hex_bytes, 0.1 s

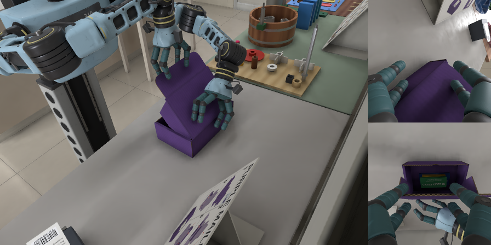R -71 442 737, 6 100 -5, 63 0 77, 65, tips 19 -41 131, 19 40 131, -19 41 131, -19 -41 131. L 30 582 636, -37 70 -61, -77 -60 -22, 76, tips 19 46 131, 19 -47 131, -19 -46 131, -19 46 131. Base. Camera 1486, -6 67 74, 100 8 0

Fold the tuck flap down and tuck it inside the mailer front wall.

8008008008008008006958008008008008008008008008008008008007FE7FD7FB80080080050B800800800800800800800800800800800800800800800
